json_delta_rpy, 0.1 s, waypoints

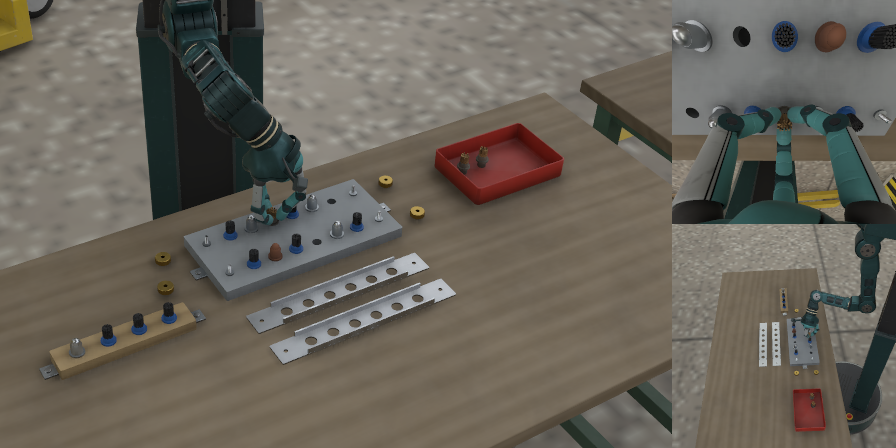R 278 120 41, 0 0 -100, -5 -100 0, 11, tips 0 -13 152, 12 7 152, -12 7 152. Base. Camera 1784 60 1229, -77 9 -63, 8 100 4

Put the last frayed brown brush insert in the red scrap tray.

{"arm": {"position": {"x": 0.0, "y": 0.0, "z": 10.0}, "rotation": {"roll": 0.1, "pitch": -0.1, "yaw": 0.3}, "grip": 0.00, "thumb": {"thumb_x": 0.0, "thumb_y": 8.9, "thumb_z": -4.4}, "index": {"index_x": -9.2, "index_y": -5.1, "index_z": -5.4}, "middle": {"middle_x": 10.3, "middle_y": -6.6, "middle_z": -6.1}}}
